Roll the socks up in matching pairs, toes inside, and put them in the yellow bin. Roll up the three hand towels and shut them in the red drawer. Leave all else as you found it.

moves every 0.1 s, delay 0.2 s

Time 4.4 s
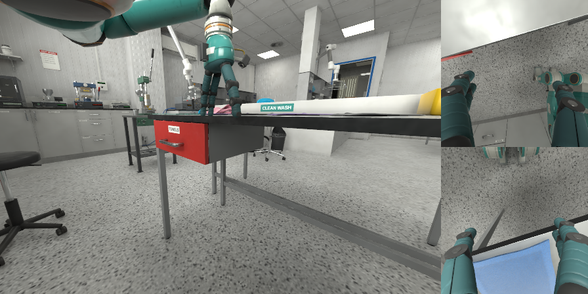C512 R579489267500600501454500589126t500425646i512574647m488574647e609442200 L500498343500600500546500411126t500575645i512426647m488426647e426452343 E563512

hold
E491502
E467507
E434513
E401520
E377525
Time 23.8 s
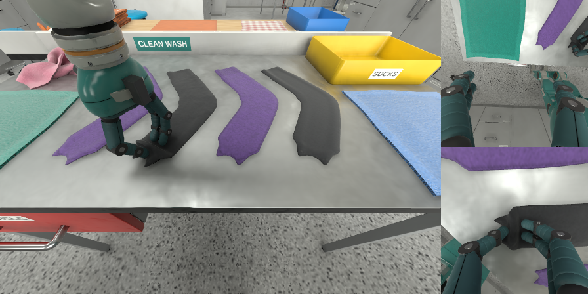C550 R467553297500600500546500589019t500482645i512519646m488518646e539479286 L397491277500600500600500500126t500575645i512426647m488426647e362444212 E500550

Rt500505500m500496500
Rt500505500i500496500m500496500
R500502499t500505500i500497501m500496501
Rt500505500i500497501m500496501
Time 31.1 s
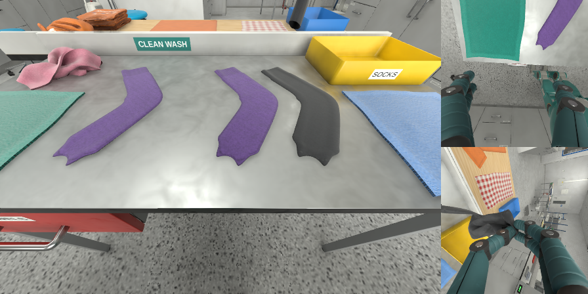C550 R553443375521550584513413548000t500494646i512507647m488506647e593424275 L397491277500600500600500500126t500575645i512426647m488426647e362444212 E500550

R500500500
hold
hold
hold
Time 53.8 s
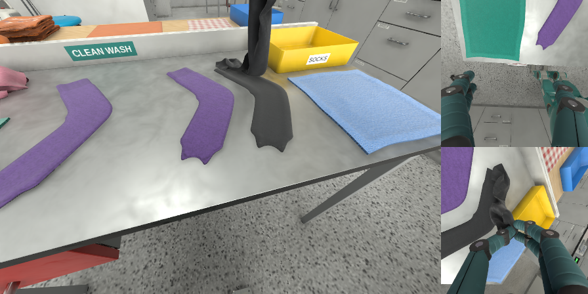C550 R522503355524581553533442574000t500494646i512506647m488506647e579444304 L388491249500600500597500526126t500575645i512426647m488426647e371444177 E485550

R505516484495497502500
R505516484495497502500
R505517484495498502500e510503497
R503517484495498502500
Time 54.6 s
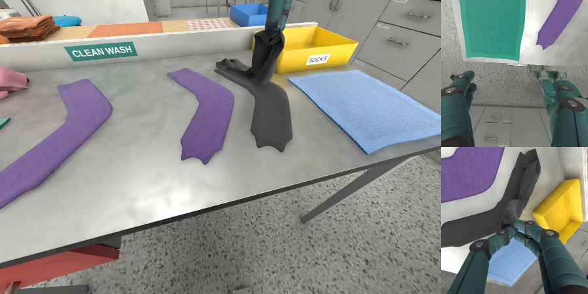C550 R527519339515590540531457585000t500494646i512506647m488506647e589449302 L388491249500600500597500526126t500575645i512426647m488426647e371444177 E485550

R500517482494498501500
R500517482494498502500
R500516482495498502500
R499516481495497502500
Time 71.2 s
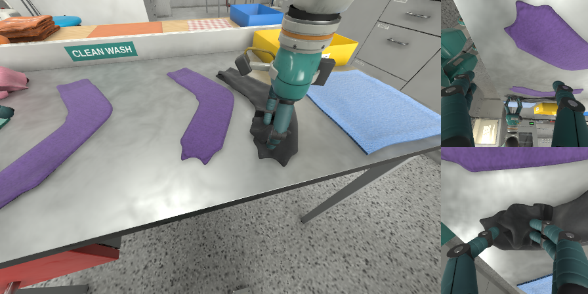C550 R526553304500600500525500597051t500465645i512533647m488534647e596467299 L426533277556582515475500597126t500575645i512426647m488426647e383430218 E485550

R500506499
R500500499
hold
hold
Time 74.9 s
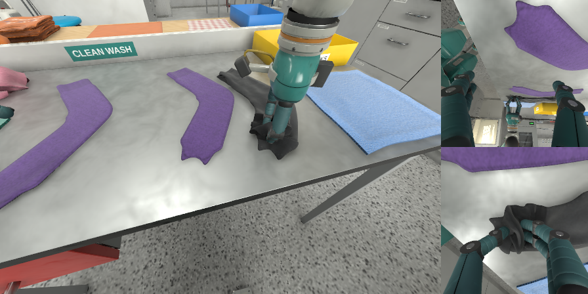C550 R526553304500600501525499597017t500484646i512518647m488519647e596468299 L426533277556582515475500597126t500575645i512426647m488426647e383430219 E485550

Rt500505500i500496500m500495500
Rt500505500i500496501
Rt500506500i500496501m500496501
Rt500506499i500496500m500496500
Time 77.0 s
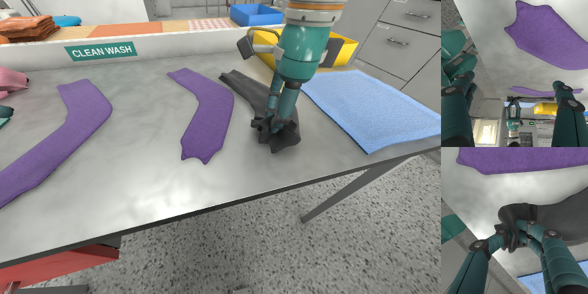C550 R526546303498600491522509597000t500493646i512509647m488510647e597465299 L426533277556582515475500597126t500575645i512426647m488426647e382430218 E485550

R501480505486500503500
R501484505489500503500
R500489503492500502500
R500494502
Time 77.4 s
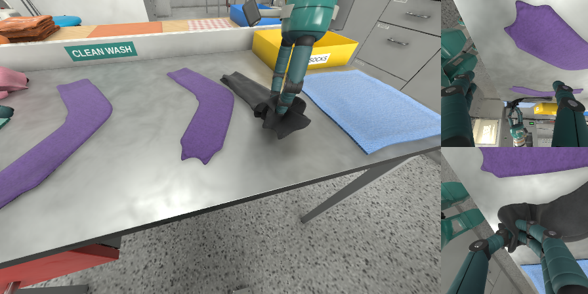C550 R527538305494596474521527594000t500493646i512509647m488509647e599462298 L426533277556582515475500597126t500575645i512426647m488426647e383430218 E485550

R500498500498500500500
R500500500
hold
hold
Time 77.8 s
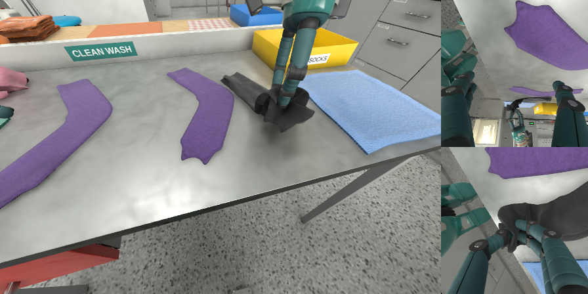C550 R527534305492594466520535592000t500493646i512509647m488509647e599462298 L426533277556582515475500597126t500575645i512426647m488426647e383430218 E485550

hold
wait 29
R501500502497500501500
R501501505494500502500
R502503509490500502500
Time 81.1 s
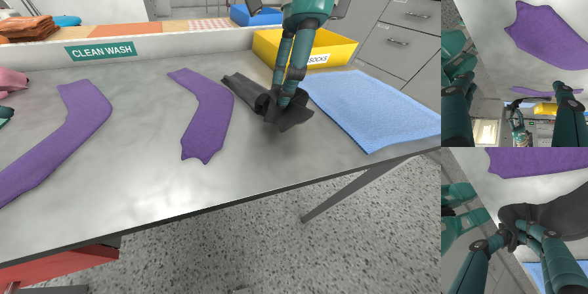C550 R527534305492594466520535591000t500493646i512509647m488509647e598462299 L426533277556582515475500597126t500575645i512426647m488426647e383430218 E485550

R502505511487500502500
R502507510486500503500m500490496
R502507510486500503500
R503507509487500503500
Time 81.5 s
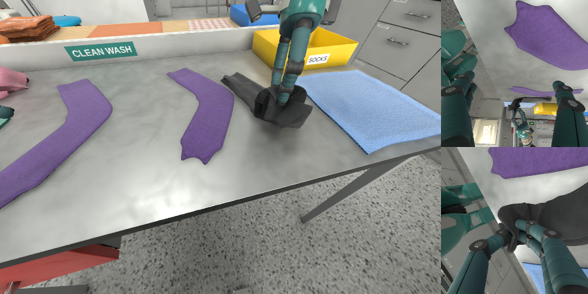C550 R527536309490588454519548586000t500493646i512509647m488509646e596466300 L426533277556582515475500597126t500575645i512426647m488426647e382430218 E485550

R502508508488500503500
R502510507489500502500
R501511507491500502500
R501512506492500502500
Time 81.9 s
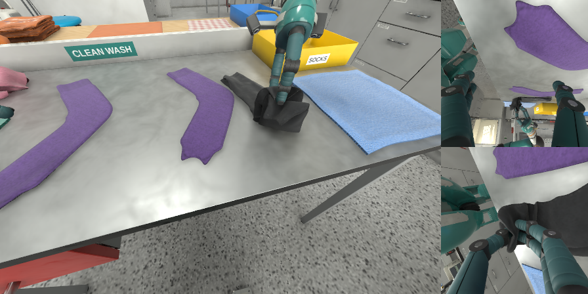C550 R528539313486575436516566573000t500493646i512509647m488509646e590473301 L426533277556582515475500597126t500575645i512426647m488426647e383430218 E485550

R501512504492500502500
R501513502494500501500
R500512500496500500500
R500511498498500500500e493505500
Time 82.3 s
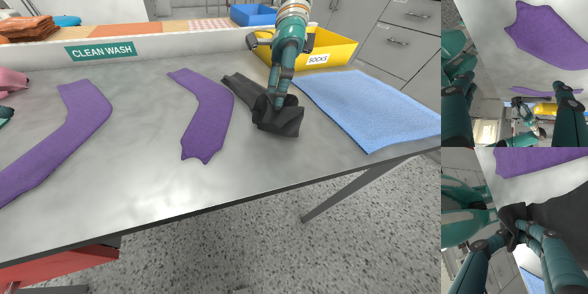C550 R529544315484566427514575564000t500493646i512509647m488509646e582480302 L426533277556582515475500597126t500575645i512426647m488426647e383430218 E485550

R500511496e497503500
R499509496
R499507496
R499503498
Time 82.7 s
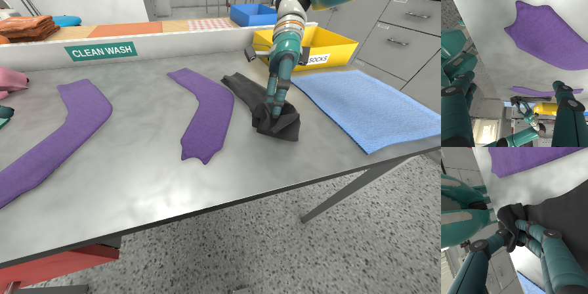C550 R529549314484564425514577562000t500493646i512509647m488509646e579483302 L426533277556582515475500597126t500575645i512426647m488426647e383430218 E485550

hold
R500500500
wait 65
R500496500503500499500
R500492500507500498500
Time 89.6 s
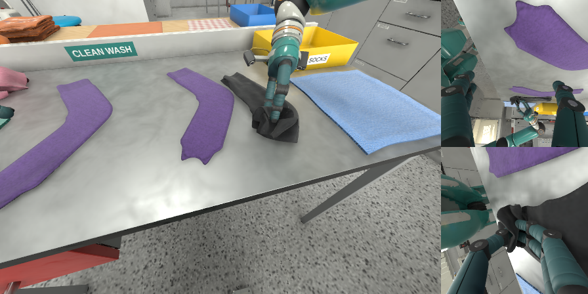C550 R528550313484564425514577563000t500493646i512509647m488509646e579484302 L426533277556582515475500597126t500575645i512426647m488426647e383430218 E485550

R500487501512500498500
R500485500515500497500
R500486500516500497500
R499492499516500497500
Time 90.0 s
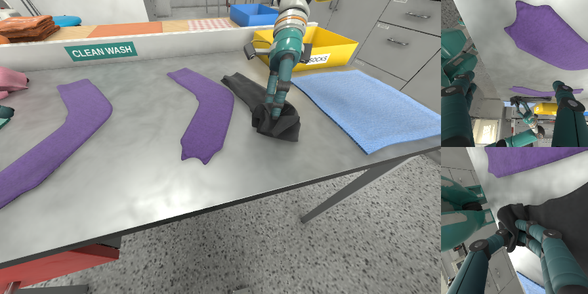C550 R528547314485572432516570570000t500493646i512509647m488509646e584479302 L426533277556582515475500597126t500575645i512426647m488426647e383430218 E485550

R499495499516500496500
R500497499516500496500
R500497499516500497500
R500497498516500497500e509483498
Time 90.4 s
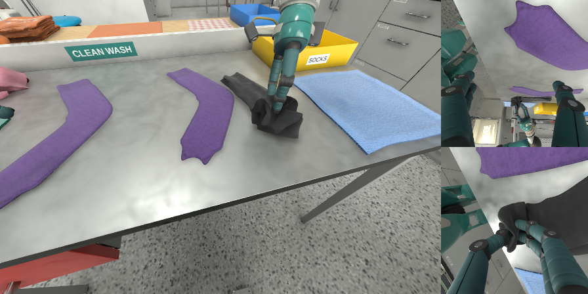C550 R528543313490587451519550585000t500493646i512509647m488509647e592470300 L426533277556582515475500597126t500575645i512426647m488426647e383430218 E485550

R500498498516500496500
R499499498516500496500
R499499497516500496500
R499499497515500497500
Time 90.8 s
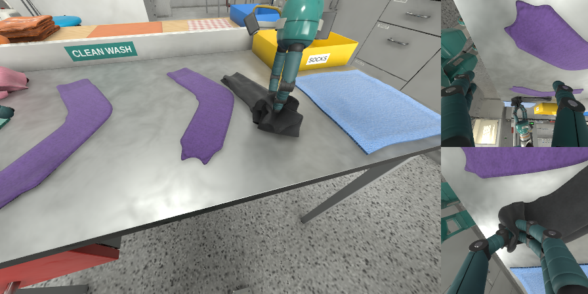C550 R528542313494596474521527594000t500493646i512509647m488509647e597463299 L426533277556582515475500597126t500575645i512426647m488426647e382430218 E485550

R500499498513500497500
R500500498509500498500
R499500499504500499500
hold
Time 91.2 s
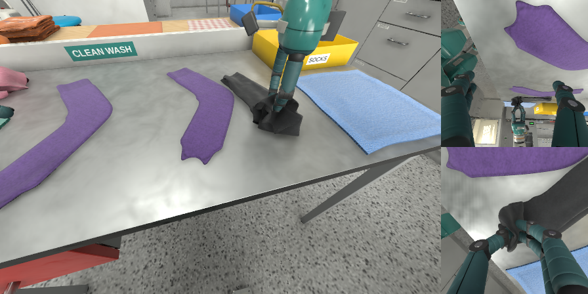C550 R528542312499600496522504598000t500494646i512509647m488509647e598460299 L426533277556582515475500597126t500575645i512426647m488426647e382430218 E485550

R500500500
hold
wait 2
B499501500
B497501500
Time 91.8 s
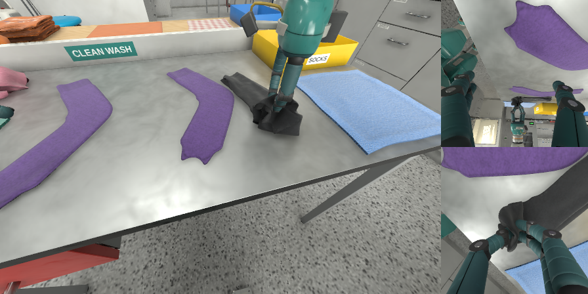C550 R528542312500600499522501598000t500494646i512509647m488509647e597460299 L426533277556582515475500597126t500575645i512426647m488426647e382430218 E485550

B496502500
R500499499501500500500 B495502500
B494503500
B493504500
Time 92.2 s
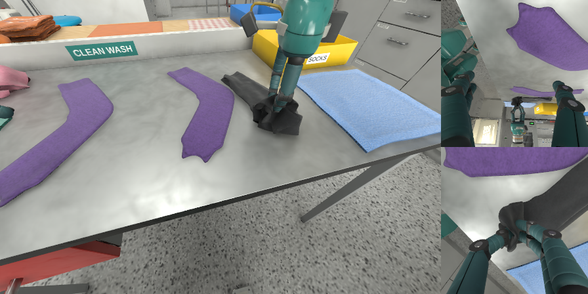C550 R528542312500600499522501598000t500494646i512509647m488509647e597460299 L426533277556582515475500597126t500575645i512426647m488426647e383430219 E485550

B492504500
B491504500
B491504500
B491504500
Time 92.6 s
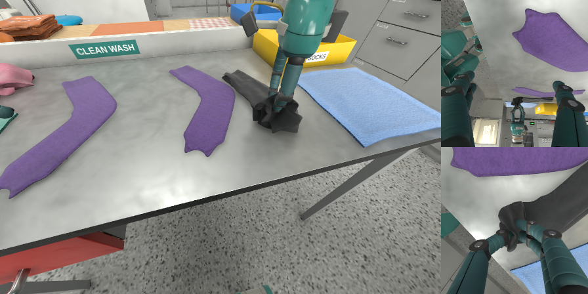C550 R528542312500600500522500598000t500494646i512509647m488509647e598460300 L426533277556582515475500597126t500575645i512426647m488426647e383430219 E485550

B491505500
B491505500
B491504500
B492503500
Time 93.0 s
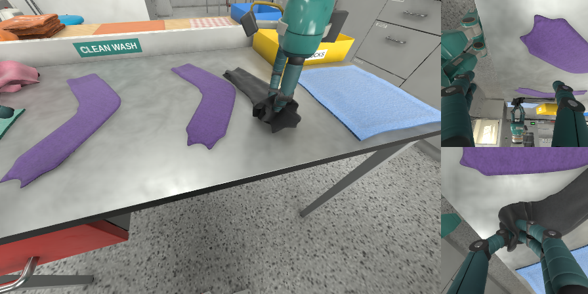C550 R528542312500600500522500598000t500494646i512509647m488509647e598460300 L426533277556582515475500597126t500575645i512426647m488426647e383430219 E485550

B493503500
B494503500
B495503500
B496502500
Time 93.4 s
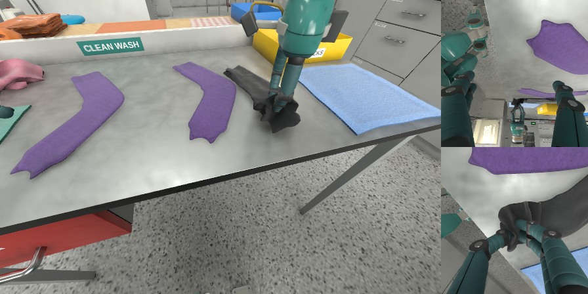C550 R528542312500600500522500598000t500494646i512509647m488509647e597460299 L426533277556582515475500597126t500575645i512426647m488426647e382430218 E485550

B497501500
hold
B494503500
B483508500
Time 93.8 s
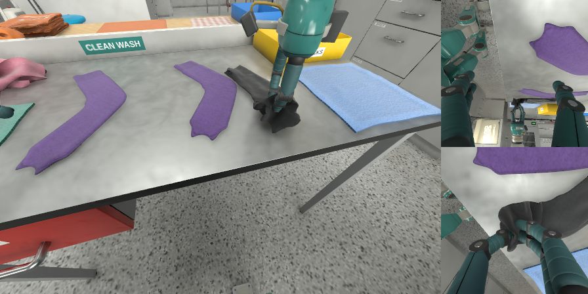C550 R528542312500600500522500598000t500494646i512509647m488509647e597460299 L426533277556582515475500597126t500575645i512426647m488426647e382430219 E485550

B474513500
B472514500
B482509500
hold
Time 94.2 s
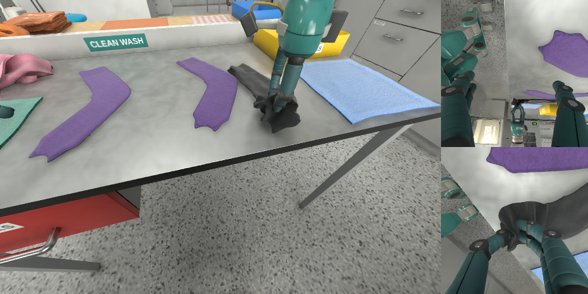C550 R528542312500600500522500598000t500494646i512509647m488509647e598460301 L426533277556582514475500597126t500575645i512426647m488426647e383430220 E485550

hold
R501503504
hold
hold
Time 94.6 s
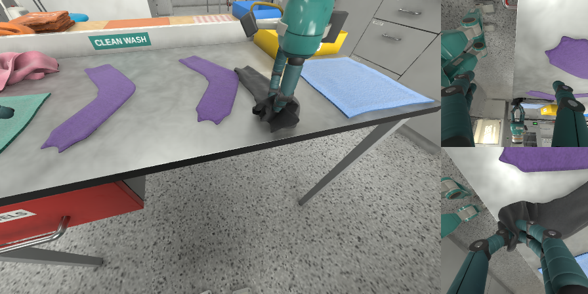C550 R528542312500600500522500598000t500494646i512509647m488509647e597460299 L426533276556582514475500597126t500575645i512426647m488426647e382430218 E485550

hold
hold
hold
hold
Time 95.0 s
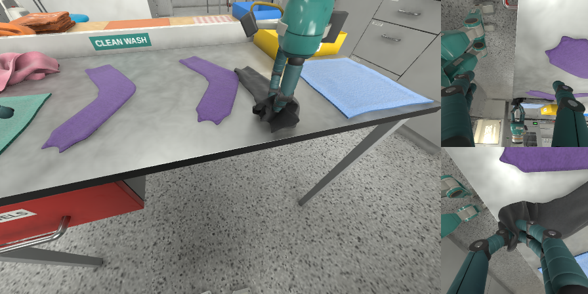C550 R528542312500600500522500598000t500494646i512509647m488509647e597460299 L426533277556582515475500597126t500575645i512426647m488426647e382430218 E485550

hold
R500502500501500500500
R500505500503500499500
R499509500505500499500
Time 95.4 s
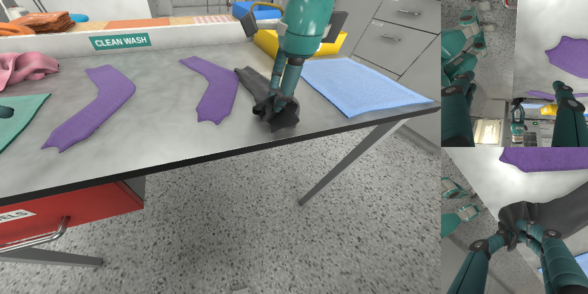C550 R528542312500600500522500598000t500494646i512509647m488509647e597460299 L426533277556582515475500597126t500575645i512426647m488426647e383430219 E485550

R499510500506500499500
R499511499507500498500
R499511499507500498500
R499511500507500499500
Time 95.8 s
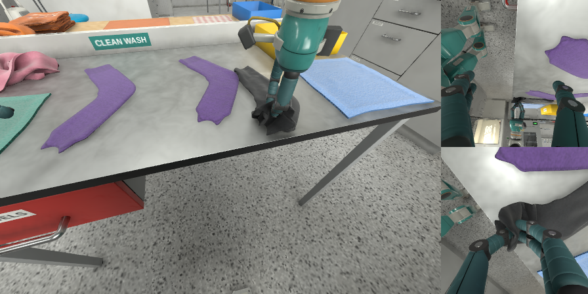C550 R528546312502600508522492597000t500494646i512509647m488509647e597461299 L426533277556582515475500597126t500575645i512426647m488426647e383430218 E485550

R499510500507500499500
R500508500506500499500
R500506500504500499500
R500503500
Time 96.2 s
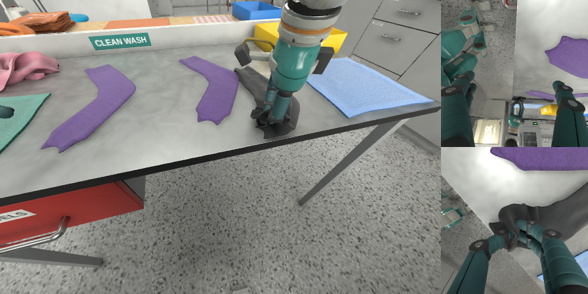C550 R527550312504598518521482596000t500494646i512509647m488509647e594464300 L426533277556582515475500597126t500575645i512426647m488426647e382430218 E485550

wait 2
Rt500514493i500489495
Rt500505496i500496497m500497497
Rt500490499i500508499m500509499
Rt500480500i500515500m500515500
Rt500479500i500516500m500516500
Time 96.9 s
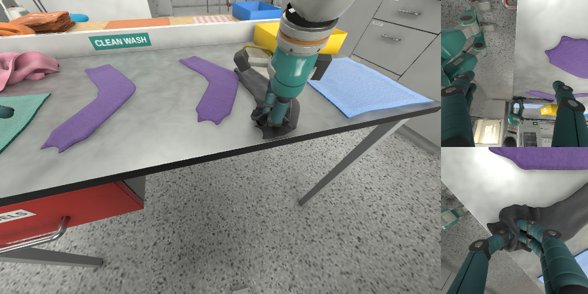C550 R527551312504598520521480596000t500494646i512510647m488510647e594466300 L426533277556582515475500597126t500575645i512426647m488426647e382430218 E485550

Rt500486501m500511501
Rt500495500i500505500m500505500
hold
hold
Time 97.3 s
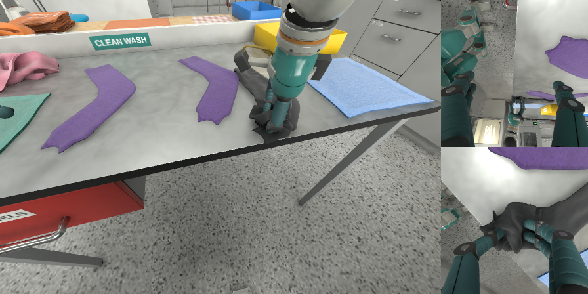C550 R528551312504598520521479596033t500474645i512524646m488524646e594466300 L426533277556582515475500597126t500575645i512426647m488426647e382430218 E485550

hold
R500497499503500499500t500495500i500505500m500505500
R499494497506500499500t500490500i500510500m500510500
R498490495509500498500
R498487494512500497500
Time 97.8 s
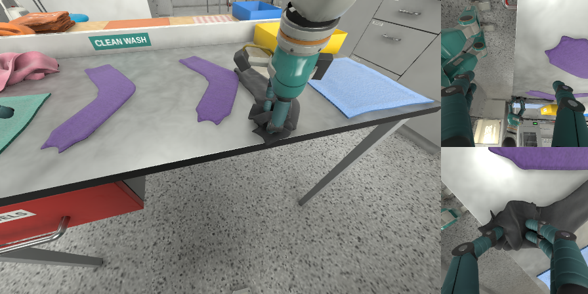C550 R528551312505597522521478595037t500472645i512526646m488526646e594466301 L426533277556582515475500597126t500575645i512426647m488426647e382430218 E485550

R498486494513500497500
R498486494513500497500
R498486494513500497500e485498505
R498487494513500498500e484498505
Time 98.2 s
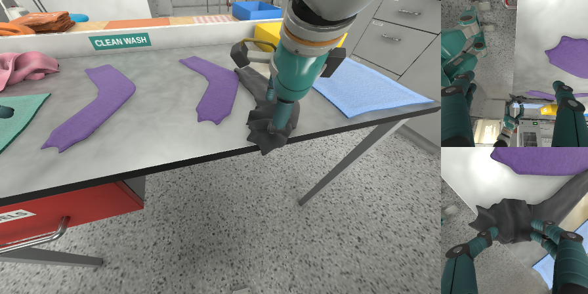C550 R527546310508592537520462590054t500464645i512535646m488535646e591465302 L426533277556582515475500597126t500575645i512426647m488426647e383430218 E485550

R499489496510500498500e486500504
R499492497507500498500
R500496498504500499500
hold
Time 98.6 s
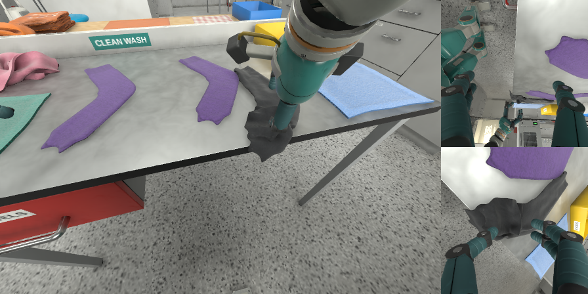C550 R527540308511584553518446582055t500463645i512535646m488535646e585465304 L426533277556582515475500597126t500575645i512426647m488426647e383430219 E485550

hold
hold
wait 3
B494505501
B485511502
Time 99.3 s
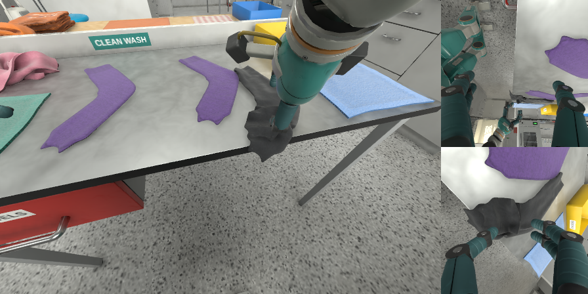C550 R527539308512582556518443580055t500463645i512535646m488535646e583465304 L426533277556582515475500597126t500575645i512426647m488426647e382430218 E485550

B479515502
B482513501
hold
hold
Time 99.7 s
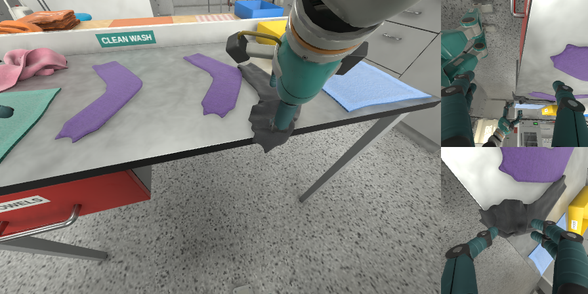C550 R527539308512582556518443580055t500463645i512535646m488535646e583465304 L426533277556582514475500597126t500575645i512426647m488426647e382430218 E485550

hold
hold
hold
hold
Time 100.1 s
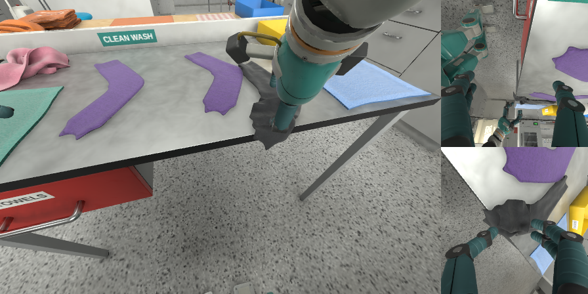C550 R527539308512582556518443580055t500463645i512535646m488535646e583465303 L426533276556582514475500597126t500575645i512426647m488426647e382430218 E485550

hold
hold
hold
hold
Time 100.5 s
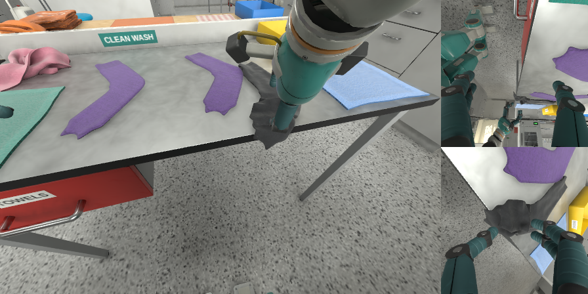C550 R527539308512582556518443580055t500463645i512535646m488535646e583465304 L426533277556582514475500597126t500575645i512426647m488426647e382430218 E485550

R500499500499494496500t500495500i500505500m500505500
R500498500498488491500
R500498500497485489500
R499498500497485489500
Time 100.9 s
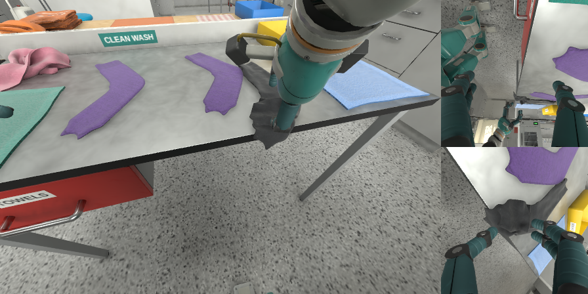C550 R527538308512582556510443581059t500461645i512537646m488537646e583464304 L426533277556582515475500597126t500575645i512426647m488426647e382430218 E485550

R499498500497486490500
R500498500497486490500
R500499500498485490500e494488501
R499499500498485490500
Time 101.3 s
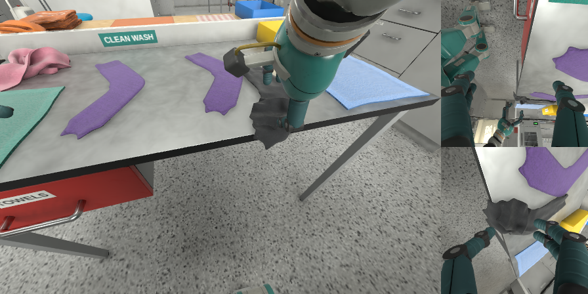C550 R526538308513582555483447583064t500459645i512540646m488540646e581461305 L426533277556582515475500597126t500575645i512426647m488426647e382430218 E485550

R499498500497486489500
R500499500497486489500
R500499500497486490500
R500499499497486490500
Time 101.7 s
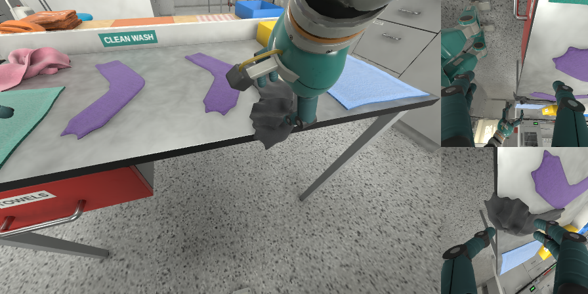C550 R526537308513582555457455578064t500459645i512540646m488540646e579456305 L426533277556582515475500597126t500575645i512426647m488426647e382430218 E485550

R500498500498486489500
R499499500498485489500
R499499500497485490500
R500500500497486490500
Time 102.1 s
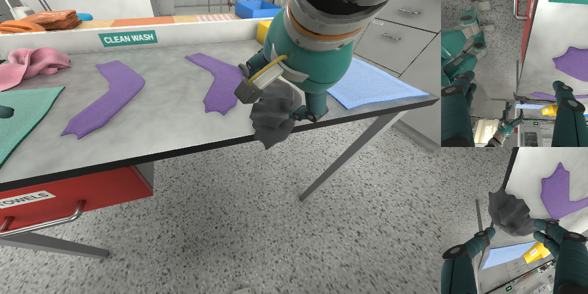C550 R527537308514582555434466567064t500459645i512540646m488540646e576453305 L426533277556582515475500597126t500575645i512426647m488426647e382430218 E485550

R500500499497486489500e491490500
R499499499497486489500
R499499500498486490500
R500500500498486490500
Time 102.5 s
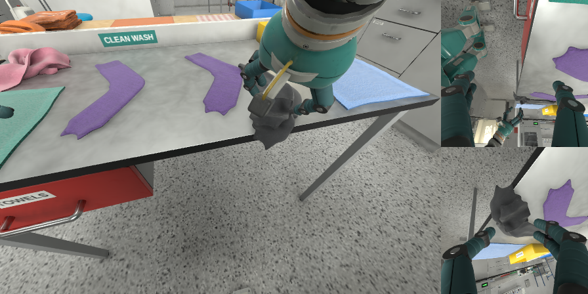C550 R526536307515582555417481552064t500459645i512540646m488540646e573449305 L426533277556582515475500597126t500575645i512426647m488426647e382430218 E485550

R500500499498486489500
R499500499498486489500
R498501499498486489500
R498501499498486489500
